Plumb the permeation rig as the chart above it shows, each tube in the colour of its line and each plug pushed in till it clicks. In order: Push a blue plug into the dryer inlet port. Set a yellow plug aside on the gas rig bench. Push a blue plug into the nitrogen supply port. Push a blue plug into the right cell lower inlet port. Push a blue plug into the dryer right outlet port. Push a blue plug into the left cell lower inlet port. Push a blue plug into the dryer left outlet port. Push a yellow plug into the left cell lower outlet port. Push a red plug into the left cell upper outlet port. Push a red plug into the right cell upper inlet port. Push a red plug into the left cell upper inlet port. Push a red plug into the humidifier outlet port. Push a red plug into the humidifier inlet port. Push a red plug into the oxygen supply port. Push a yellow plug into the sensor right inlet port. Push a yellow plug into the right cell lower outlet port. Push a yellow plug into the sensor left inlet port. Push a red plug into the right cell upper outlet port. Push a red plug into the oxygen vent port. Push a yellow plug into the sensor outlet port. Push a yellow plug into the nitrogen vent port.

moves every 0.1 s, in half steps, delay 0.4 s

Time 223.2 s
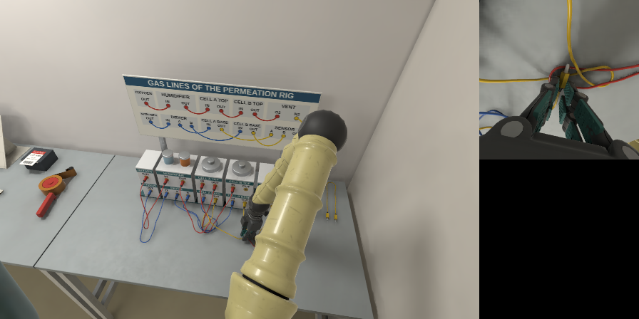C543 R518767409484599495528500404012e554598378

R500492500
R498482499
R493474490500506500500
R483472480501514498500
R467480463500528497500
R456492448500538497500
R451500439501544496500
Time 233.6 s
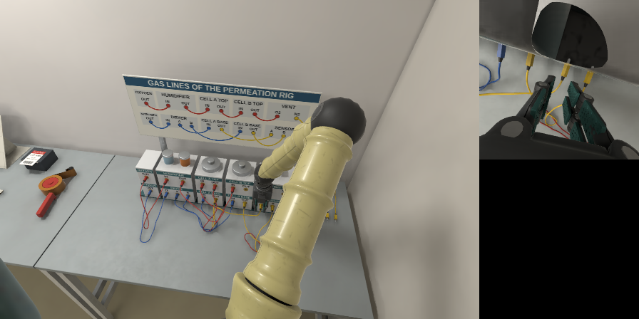C543 R533744433502600508599500485026e558584369

R503484442499530502500e472458487
R506494435497544500500e462462494
R513508435497556500500
R517520436496566502500
R521524438496570502500
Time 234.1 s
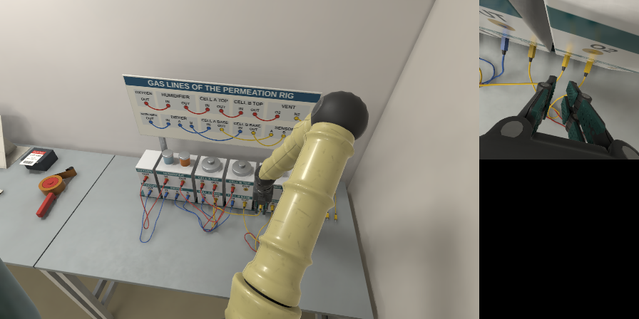C543 R533740427502600508598500480021e555578366

R522524439496572502500
R524522441496572502500
R525524439496572502500
R528524441498572503500
R530524445499572502500
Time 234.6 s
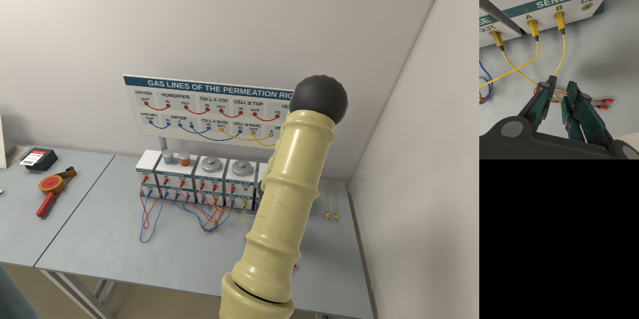C543 R537743409504600505573500431021e541571368

R532522444499570502500
R534522443500570503500
R534524443500568503500
R534524448500562503500
R528524459500550503500
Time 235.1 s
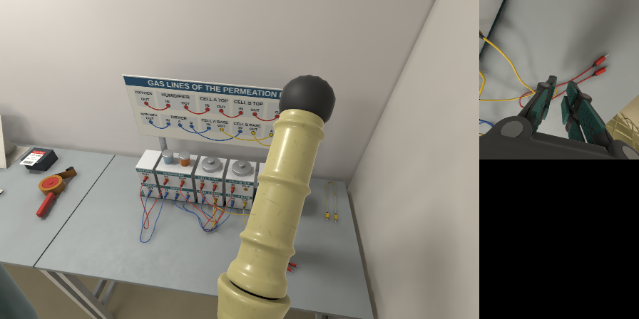C543 R543749395503600501518500402021e538573371

R520524470499538502500
R512518484500522500500
R503510492500508500500
R500504497
hold
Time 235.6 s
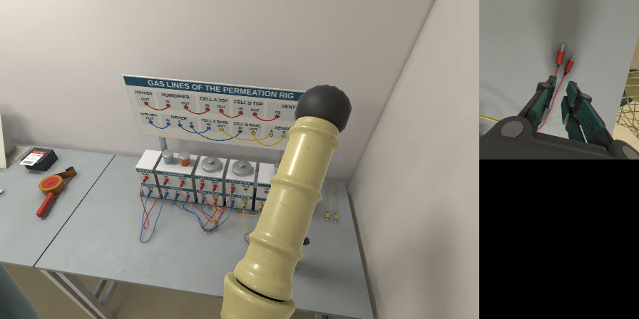C543 R552755380501600500457500410021e549578370

hold
hold
hold
R500508497
R498518496500498500500
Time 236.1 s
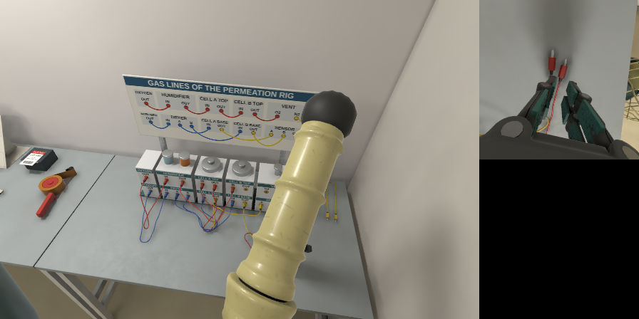C543 R555759377500600500444500417021e552581370

R497530498
R498540499500496500500
R500538497
R498530499
R497520500
R498512499
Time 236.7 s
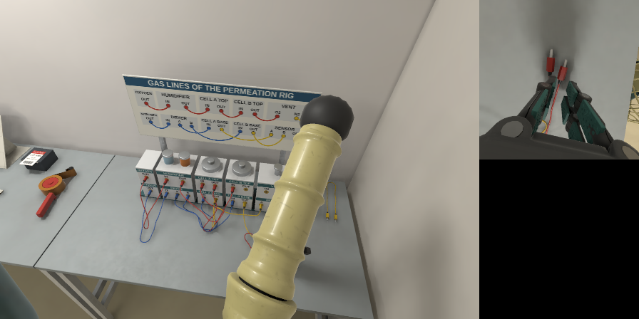C543 R554764376500600500446500416021e552585373

R498510499
R500510500500500500479
hold
R498510499497498500500
R496508495
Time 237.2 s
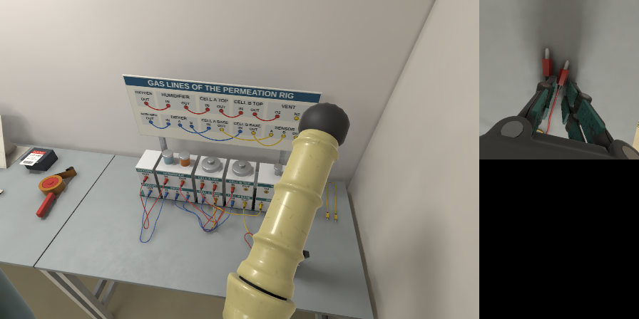C543 R554769376500600501446501416021e553591376

hold
hold
R498498496
R495486496
R492466504498494499500
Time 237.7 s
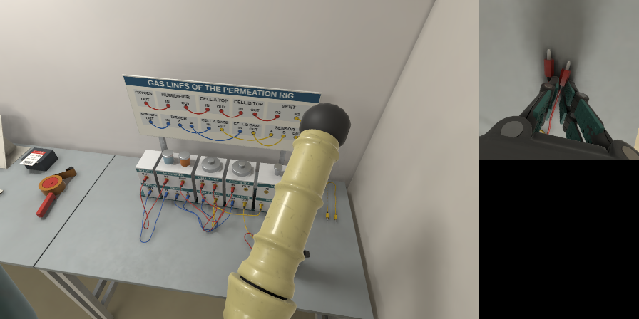C543 R555770376500600502447501415013e554591376

R484448511500484500500
R471440523500470500500
R459440532498456499500
R448446544498444499500
R441452553500436500500
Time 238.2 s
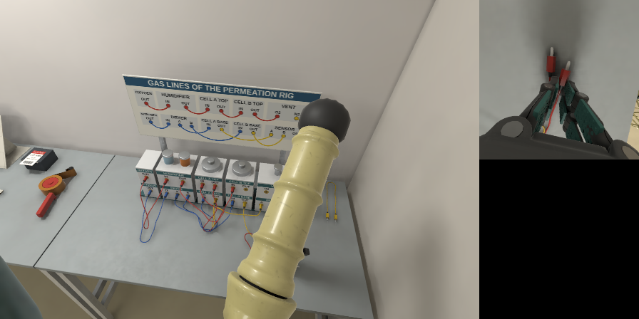C543 R554765377500600500450500413013e552588375

R441456553500430500500e469466487
R444456553500430500500
R447454555502430501500
R447454555502430501500
R448456556500430500500
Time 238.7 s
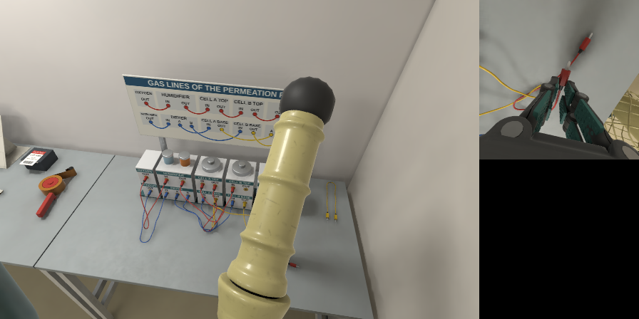C543 R541750388500600500498500400013e539574372

R449456559500430500500
R450454558500430500500e543498479
R455456558502432501500
R458458561502434501500
R462464562500440500500
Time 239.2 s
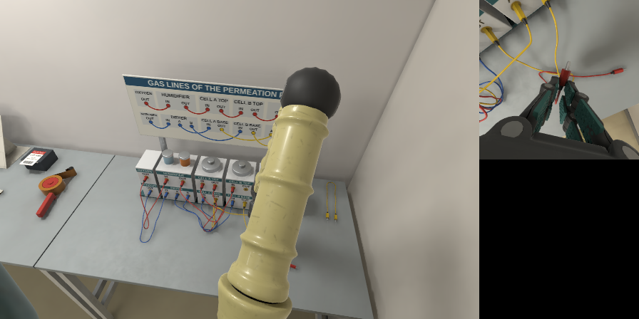C543 R526738404501600500561499421013e538566366

R471480560500452500500
R480496555502464501500e528536513
R491510546502478501500e520536517
R500516534502492501500e506530519
R499516524e501520516
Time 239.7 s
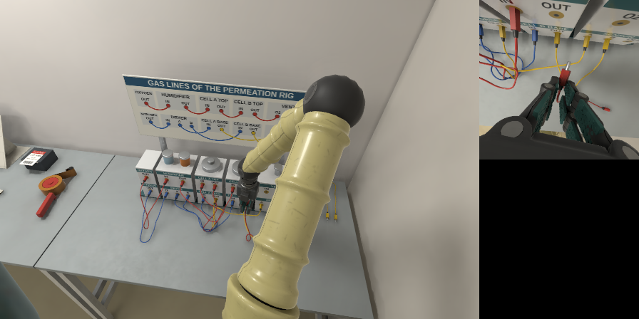C543 R516727419501600500594499466013e549568363

R499510514
hold
hold
R500500497
hold
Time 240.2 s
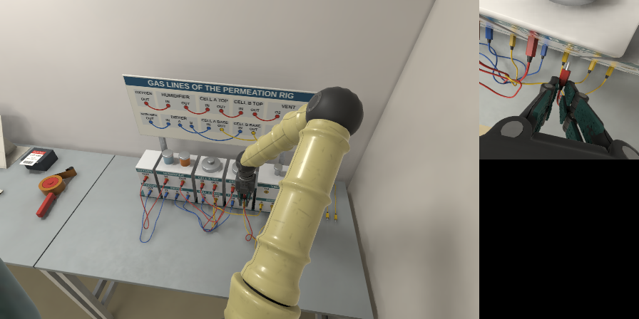C543 R514730431500600500599500484013e553577367

hold
hold
hold
hold
hold
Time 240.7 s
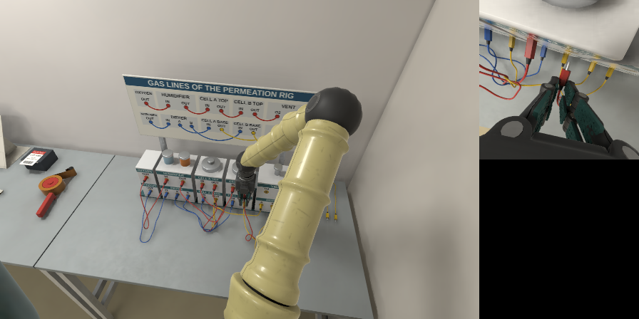C543 R514731431500600500599500484013e553577368

hold
hold
hold
R499498502
R500498510497498500500
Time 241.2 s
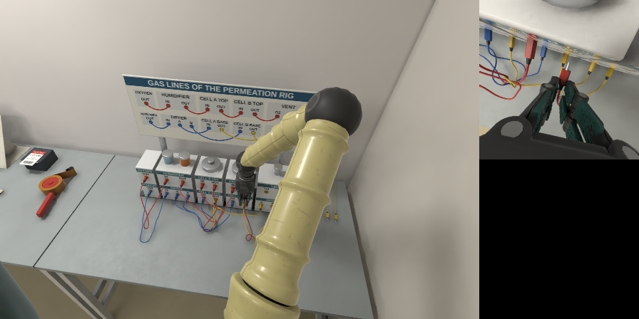C543 R514731431500600500599500484013e553577368

R501498518494498501500
R503498520
R501498518
R500498517
R501498518
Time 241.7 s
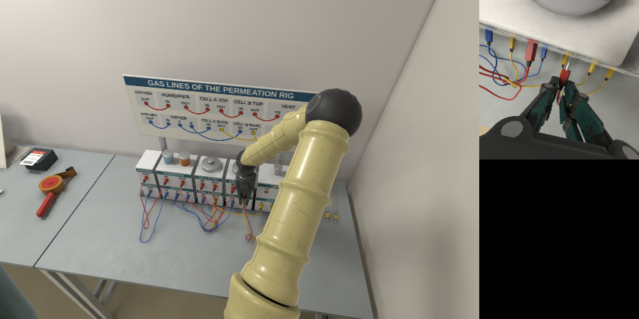C543 R514730433500600499599500485013e553578368

R502498521503500500500
R502500521
R501500518
hold
R499498504
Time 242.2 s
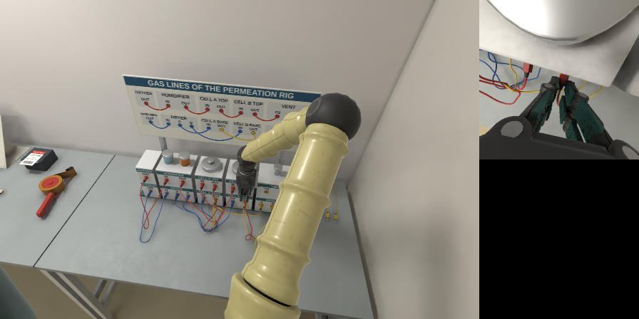C543 R515730437500600497599500485013e554582370

R498498499501500498500
R500498497
hold
hold
hold
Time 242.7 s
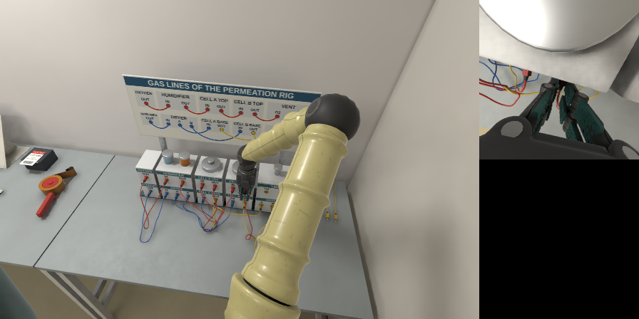C543 R515730438499600497599500485013e554582370

R498498499500500500514
R498498499500500500512
hold
hold
R500498497
R499492492
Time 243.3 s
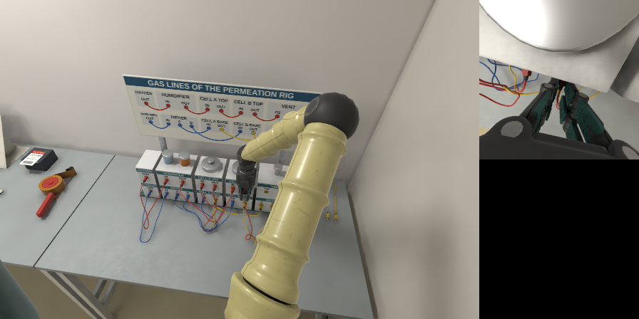C543 R515730438500600497599500485018e553582370

R497486483500502500500e509490487
R498478469500506500500
R503476452500512500500
R512476437500526500500
R524482423500540500500
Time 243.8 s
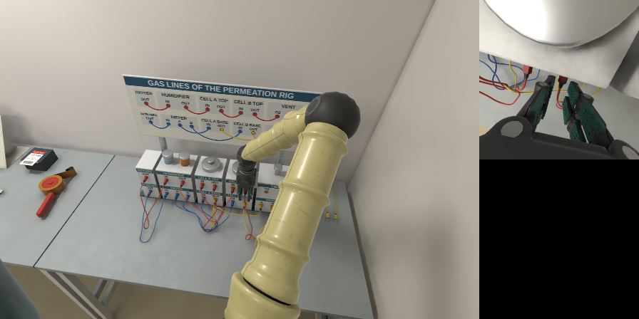C543 R515729437500600497599500485026e554581370

R536492414500552500500e494446461
R544500413500562500500e486450465
R550506415498568499500e476454472
R552510416498568499500e471460479
R553520422498568499500e470474490
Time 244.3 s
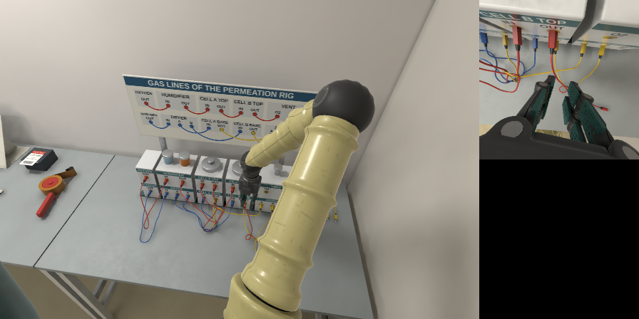C543 R519724421499600499592500461026e554570361

R557530430498568499500e472490504
R561548441498568499500e480510520
R562562449498568499500e490528534
R564572453498568499500e500544540
R566574457500566497500e513552539
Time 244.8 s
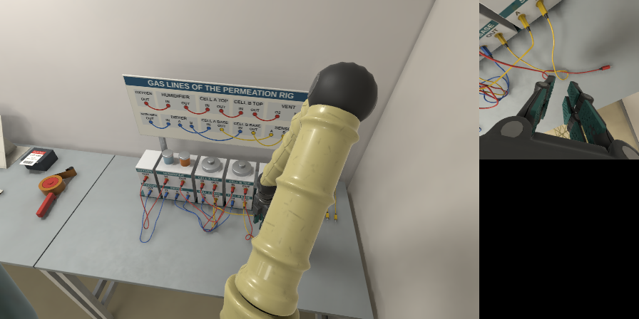C543 R533727399499600500551500414026e548559354

R564572460500562497500e526558536
R559568464501558498500e532558531
R547558470501544498500e528552523
R533546479500530500500e521542518
R516528492500516500500e511528513
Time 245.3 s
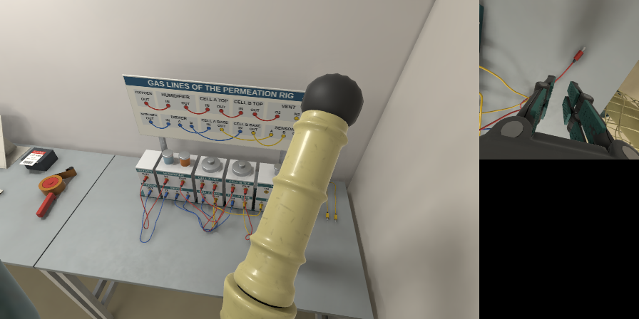C543 R550746385500600500488500401026e548568363

R506518495501508498500e506518509
Re501508506
R498498499500500500500
hold
hold
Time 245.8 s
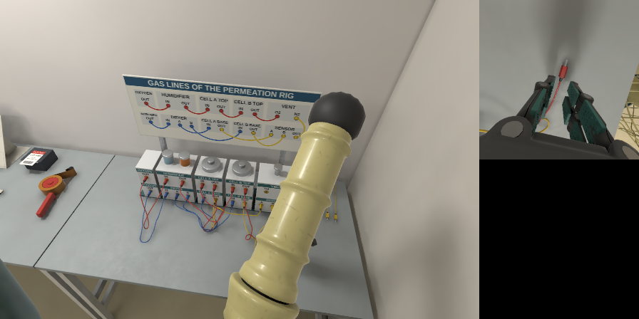C543 R560759380500600500458500409026e555580368

hold
R497508500
R497518500
R500532500500498500500
R502540501
R500538500500498500500
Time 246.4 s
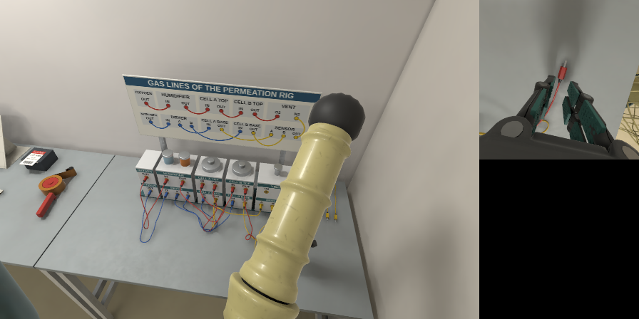C543 R560759379500600500458500409026e556581369

R498532499
R498520499
R498510499
R498504499
hold
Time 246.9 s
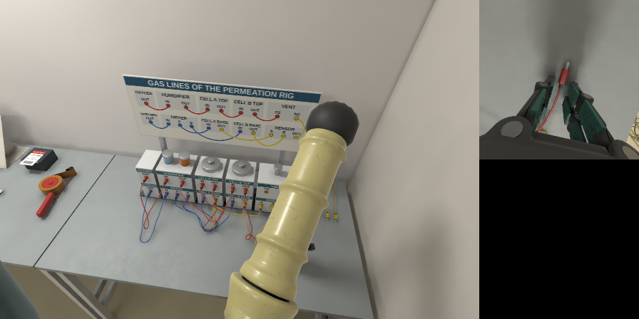C543 R560767380500600500459500409026e556589373

R500504500500500500490
R500504500500500500490
R500504500500500500478
hold
hold
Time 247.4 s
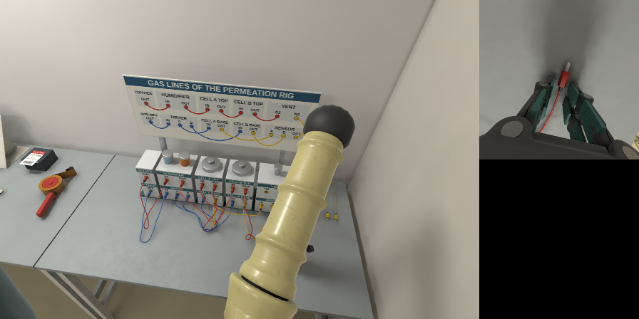C543 R560770379500600500459500409026e556592375

hold
hold
hold
R498494499
R498480499
R496458502502498501500
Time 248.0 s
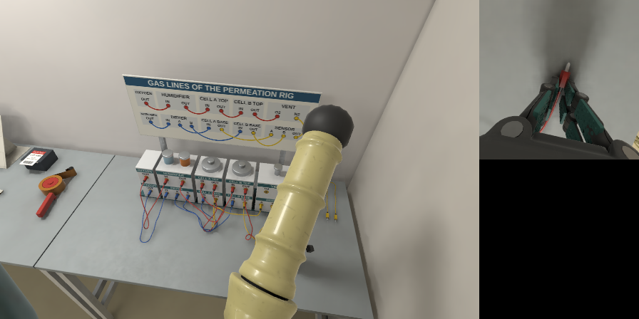C543 R560770379501600500459500409013e555592375

R495438504500492500500
R487424511500482500500
R479418522500470500500
R471418533498454499500e478430459
R465420541498442499500
R463420547500434500500
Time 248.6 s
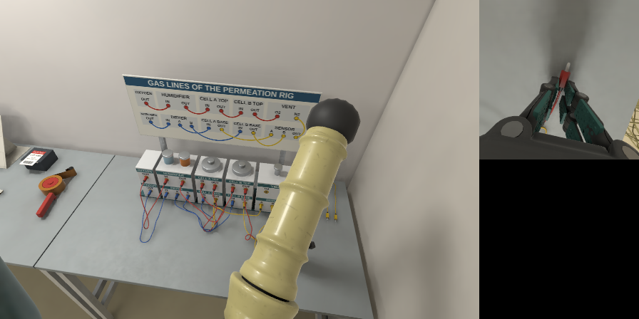C543 R560762380500600500462500408013e555584371

R463424550500432500500
R465432551500430500500
R465444551500430500500e533480462
R469460552500432500500e540498472
R471472553500432500500e543514485
